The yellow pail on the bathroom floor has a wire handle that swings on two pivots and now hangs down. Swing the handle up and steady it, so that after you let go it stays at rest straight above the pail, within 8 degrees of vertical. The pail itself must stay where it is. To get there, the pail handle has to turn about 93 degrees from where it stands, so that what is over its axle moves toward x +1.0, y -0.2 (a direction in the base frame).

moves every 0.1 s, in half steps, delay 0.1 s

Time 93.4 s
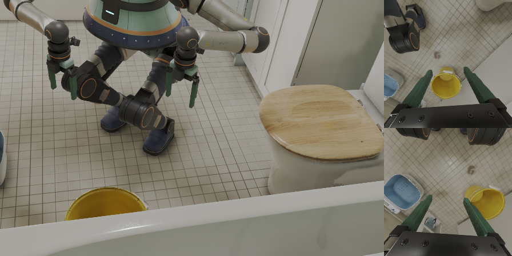C543 R417746542501600500586500448080e370692595 L515732527499600500585500448080e574688564

hold
L498510497500496503500
L494524495499490508500e504496512
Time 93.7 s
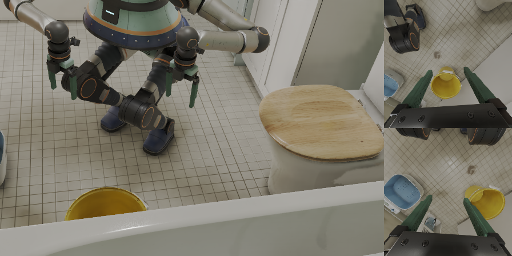C543 R417746542501600500586500448080e370692595 L515732526499600500586501448080e574688564

L490540490499482513500e508502521
L488554484497476517500e501520529
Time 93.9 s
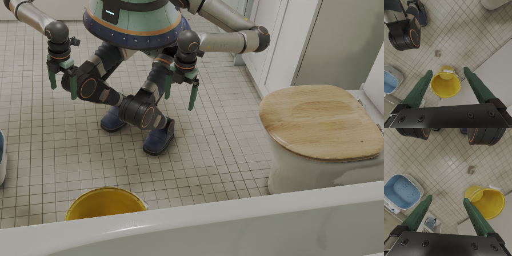C543 R417746542501600500586500449080e370692595 L514735526496600500588504452080e574688565

L485562479497472520500
L485564479498470521500
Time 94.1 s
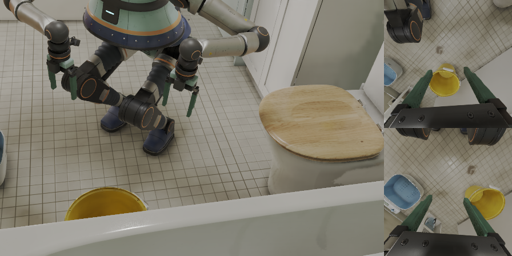C543 R417746542501600500586500449080e370692595 L512742524489599498592509461080e575690568

L485562479498472521500
L483562480497472520500
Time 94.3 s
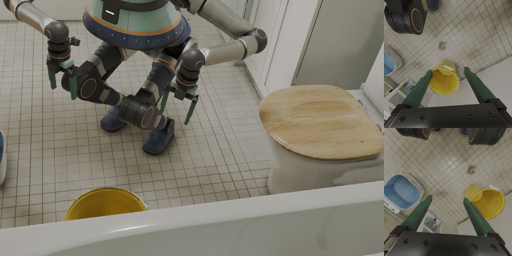C543 R417746542501600500586500449080e370692595 L511749521482598496595517472080e574694572

L485560479497472520500
L485562479495472521500
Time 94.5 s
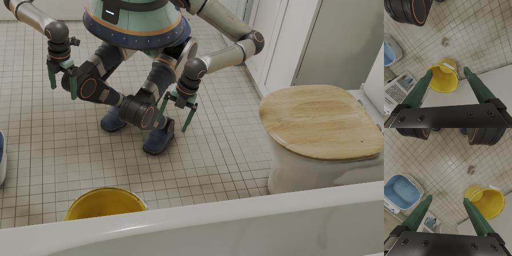C543 R417746542501600500586500449080e370692595 L509756519475597493596523482080e573698575

L486560478495472521500
L486560478497472520500
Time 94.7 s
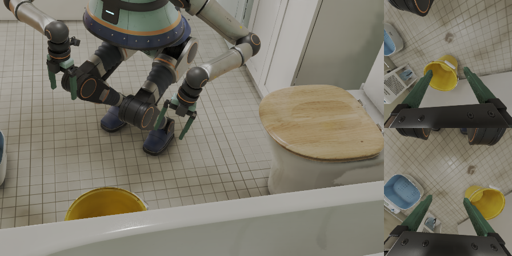C543 R417746542501600500586500449080e370692595 L507763517469594488595530491080e571703580

L485562476497470520500
L485562476498470521500
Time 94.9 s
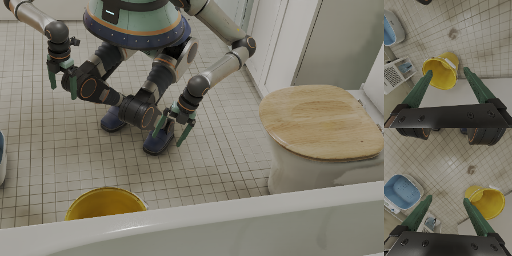C543 R417746542501600500586500448080e370692595 L506770514463592484593537501080e568708583

L485560476498472521500
L484558475497472520500
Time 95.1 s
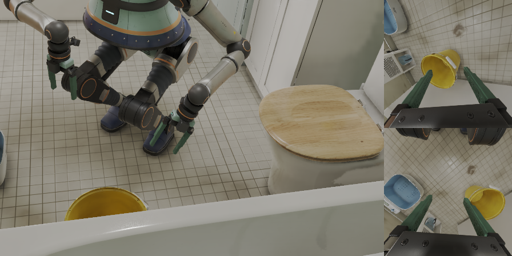C543 R417746542501600500586500448080e370692595 L504777512458588479589545511080e565713586

L485560476497472520500
L487562475497470520500
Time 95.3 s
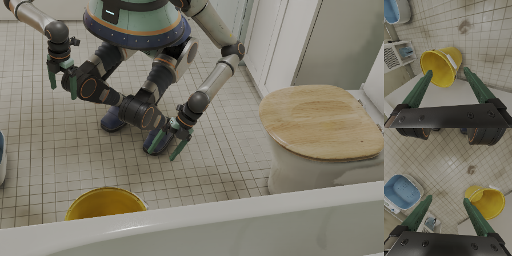C543 R417746542501600500586500448080e370692595 L502783509454585473583551520080e561717589

L485560473497470520500
L484558472497472520500
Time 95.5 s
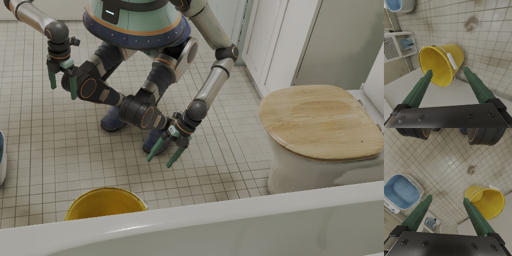C543 R417746542501600500586500448080e370692595 L500790506451581467576558528080e556722591

L483556473497472520500
L482558471497472520500
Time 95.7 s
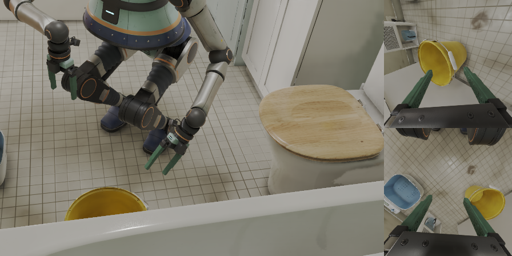C543 R417746542501600500586500448080e370692595 L498797503449577461569564535080e551726592

L483552473497474517500
L484544475499476516500
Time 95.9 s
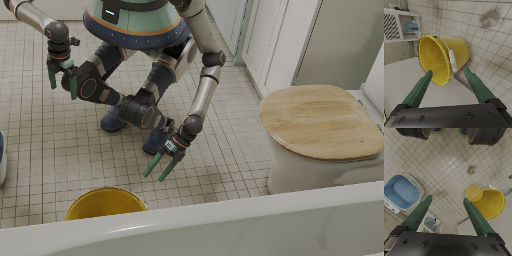C543 R417746542501600500586500448080e370692595 L496803500448572455560569541080e545729591

L485534479499480513500
L488524484499486508500
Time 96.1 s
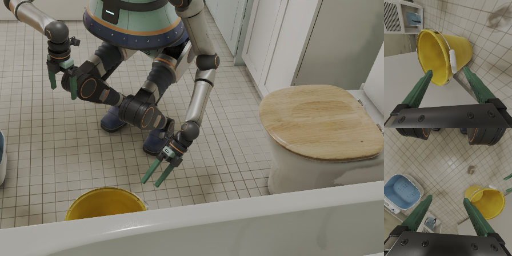C543 R417746542501600500586500449080e370692595 L494808498448569450552572546080e540732590

L493514490498492504500
L496504495
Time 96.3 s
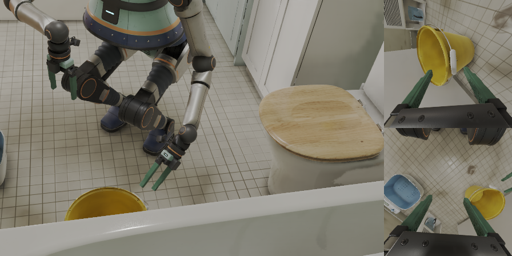C543 R417746542501600500586500449080e370692595 L493810496448567448548574548080e536733589

hold
L502498499500500500500
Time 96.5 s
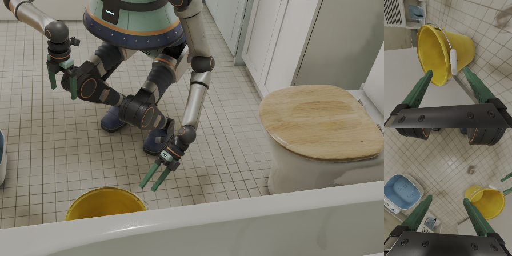C543 R417746542501600500586500448080e370692595 L493810496448567447547574548080e535734589

hold
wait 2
L489516495501502502500
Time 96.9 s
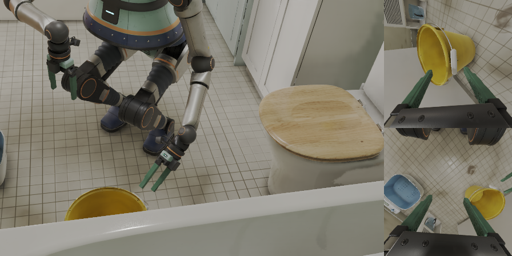C543 R417746542501600500586500448080e370692595 L493810496448567447547574548080e535734589

L479532488
L470538480
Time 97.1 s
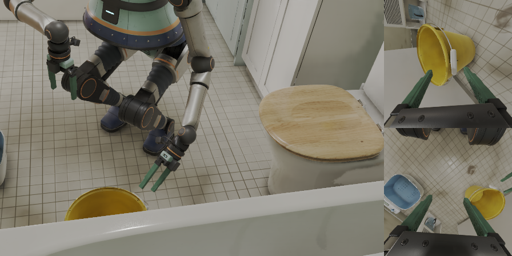C543 R417746542501600500586500448080e370692595 L492811495448567447547574548080e534734588

L468540474
L469538471
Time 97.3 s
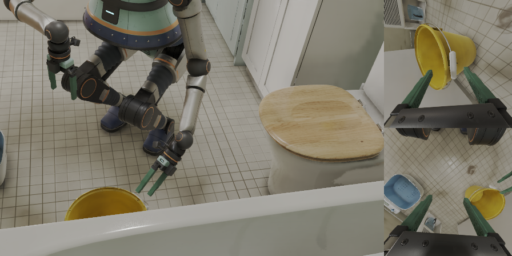C543 R417746542501600500586500449080e370692595 L489815493447567448547574548080e530735584

L473534473498500501500
L478524477
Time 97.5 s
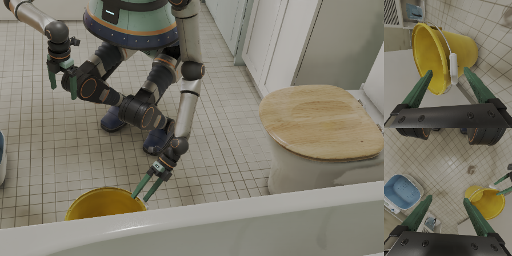C543 R417746542501600500586500449080e370692595 L486819490447567448547574547080e525735578

L483512483
L490492490
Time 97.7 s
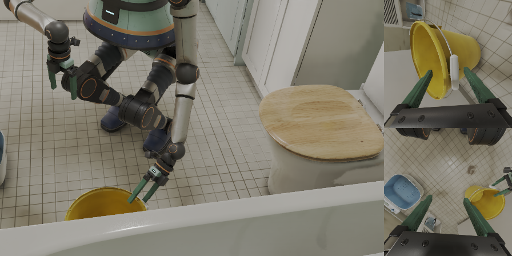C543 R417746542501600500586500449080e370692595 L483822487447566447547575547080e520735573

L498478497502500499500
L504466502
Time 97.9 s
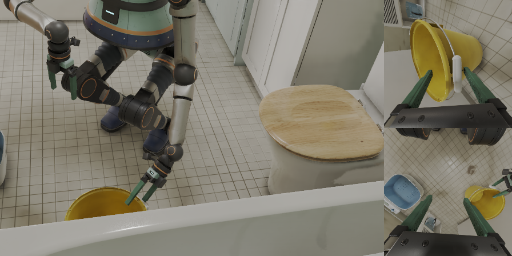C543 R417746542501600500586500449080e370692595 L482822486447566447547575547080e519735572

L505458506
L504456505
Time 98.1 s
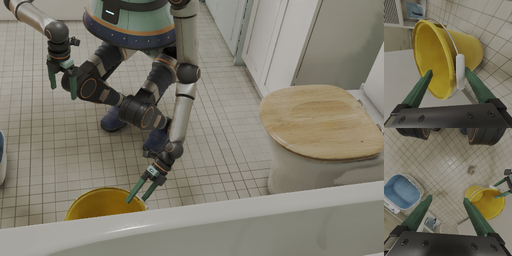C543 R417746542501600500586500448080e370692595 L482818486447567448547574547080e523735575

L502456503
L500454500
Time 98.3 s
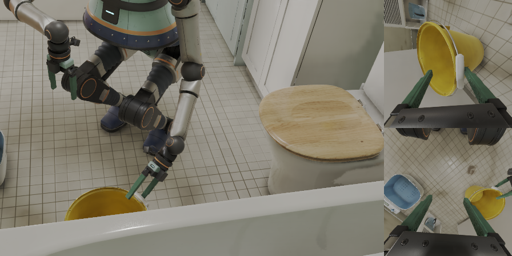C543 R417746542501600500586500448080e370692595 L483813487447567448547574547080e527735578

L496452495
L493448490500500500500
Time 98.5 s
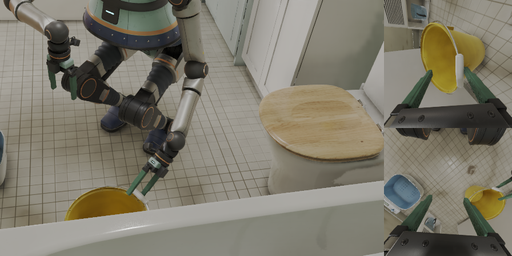C543 R417746542501600500586500448080e370692595 L483809487447567448547574547080e530735580

L489448488
L484448485
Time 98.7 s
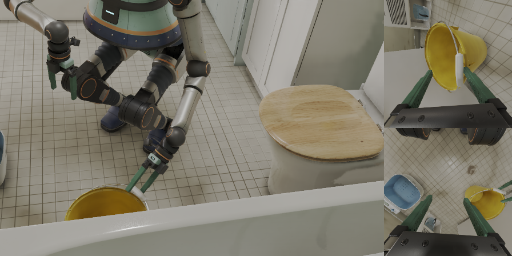C543 R417746542501600500586500448080e370692595 L482803486447567448547574547080e531734581

L479450478500500500500
L470452470502500499500
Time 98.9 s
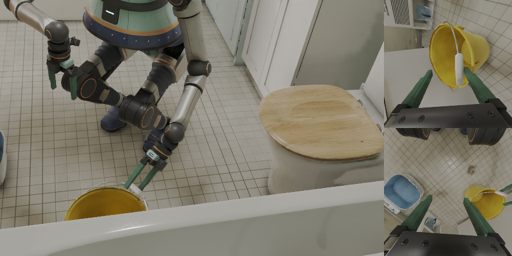C543 R417746542501600500586500448080e370692595 L480797484447567448547574548080e532734581

L460456462504500495500
L451466457513500488500
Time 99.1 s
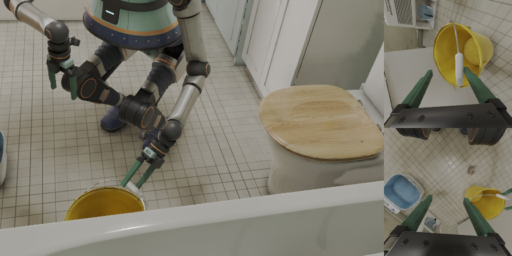C543 R417746542501600500586500448080e370692595 L477792481448567448548574548080e530734579

L447474452521500482500
L448484449523500478500
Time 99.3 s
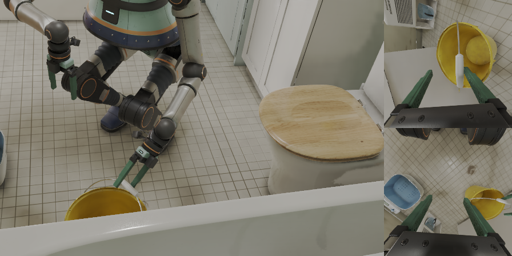C543 R417746542501600500586500448080e370692595 L472788476450572451551570551080e526734573

L450494452524500475500
L455498459522500476500
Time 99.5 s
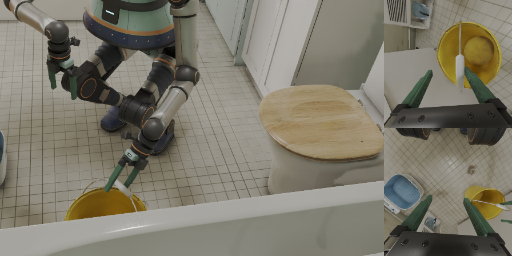C543 R417746542501600500586500449080e370692595 L466786470457580458556560557080e519732563

L461500467519502481500
L468502474515502487500
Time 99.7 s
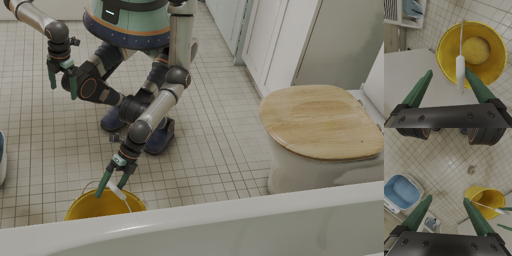C543 R417746542501600500586500449080e370692595 L462785465465587465561549562080e511728553

L475504479510500490500
L485504486505500494500
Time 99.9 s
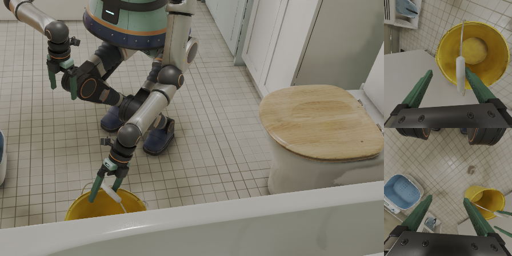C543 R417746542501600500586500449080e370692595 L458785462470591471564542564080e505723546

L488502491503500498500
L495500496502500499500
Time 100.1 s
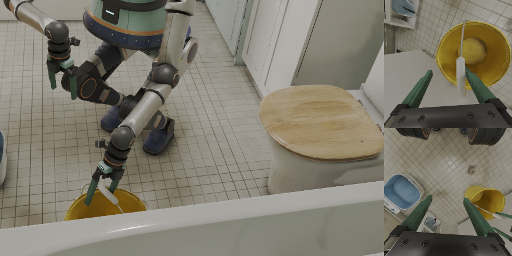C543 R417746542501600500586500449080e370692595 L457786461473592473565539565080e501720542

hold
hold
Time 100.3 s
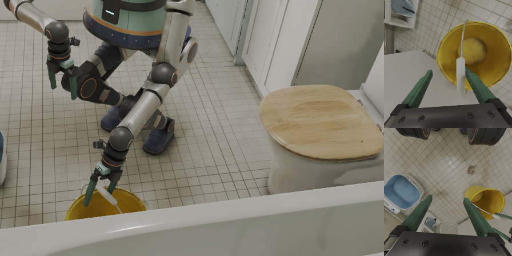C543 R417746542501600500586500449080e370692595 L456786460473593474565538565080e500718541

L506500505
L513500511
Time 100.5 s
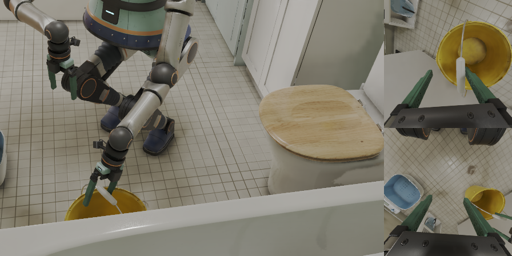C543 R417746542501600500586500448080e370692595 L456786460473593474566538565080e500719541

L520492517
L524478522
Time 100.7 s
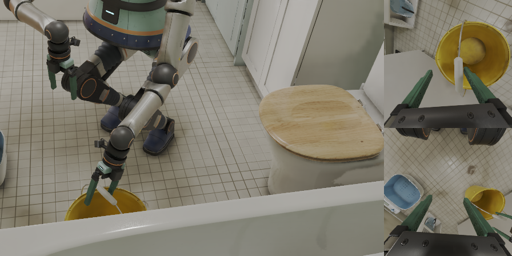C543 R417746542501600500586500448080e370692595 L457786461473593474566538565080e502720543

L530460528
L534446530
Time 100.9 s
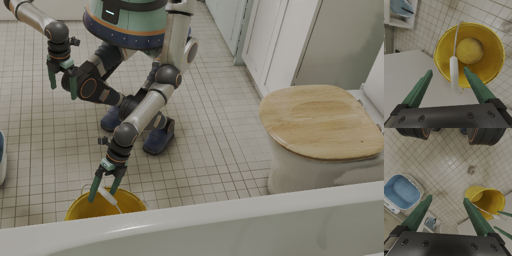C543 R417746542501600500586500448080e370692595 L460783464473593473565538565080e505723546

L532436531
L531430529
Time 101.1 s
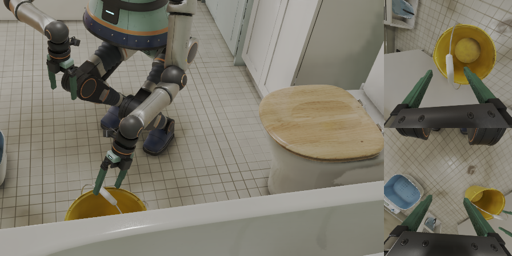C543 R417746542501600500586500449080e370692595 L463778467473592473565538565080e510725549

L527436527
L524450522
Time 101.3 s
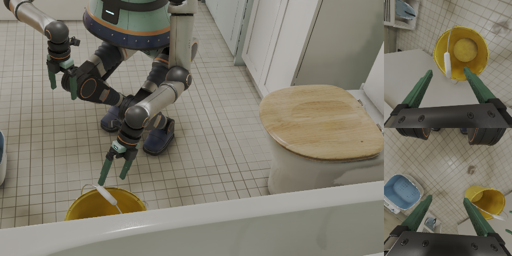C543 R417746542501600500586500448080e370692595 L466770471473592473565538565080e514726551

L515468514
L508480507
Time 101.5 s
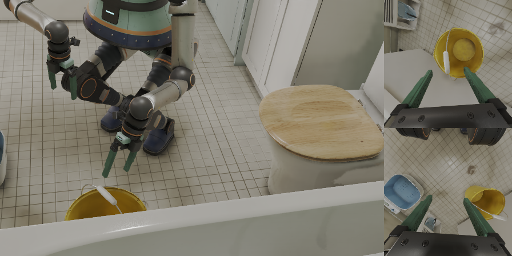C543 R417746542501600500586500448080e370692595 L469764473473592473565538565080e516727552

L504492502
hold
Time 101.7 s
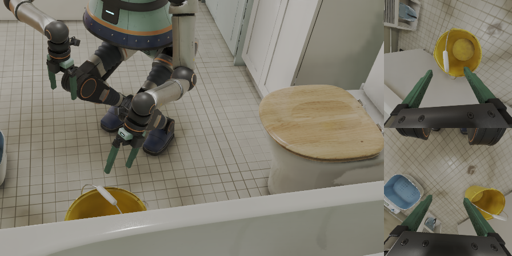C543 R417746542501600500586500448080e370692595 L470762474473592474565538566080e517727552

L500500500
hold
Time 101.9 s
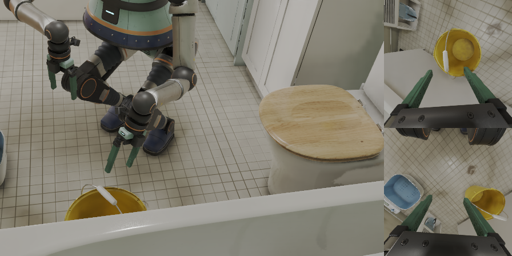C543 R417746542501600500586500449080e370692595 L470762474473593474565538566080e517727552

hold
hold
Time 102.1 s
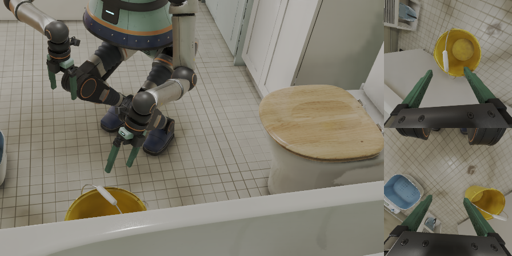C543 R417746542501600500586500449080e370692595 L470761474473593474565538566080e517727552

hold
hold
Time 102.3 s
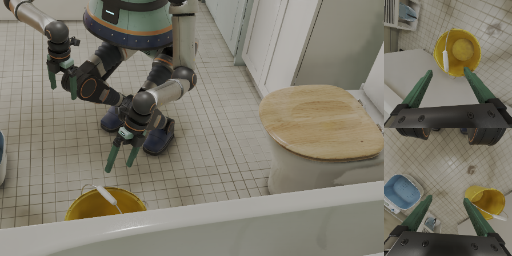C543 R417746542501600500586500449080e370692595 L470761474473593474565538566080e517727552

hold
hold
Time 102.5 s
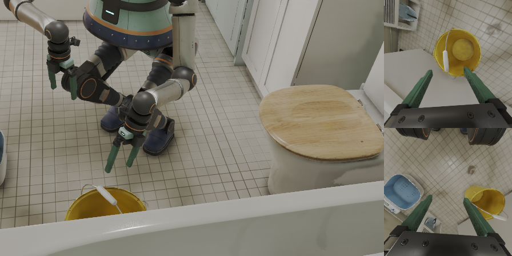C543 R417746542501600500586500449080e370692595 L470761474473593474565538566080e517727552

done
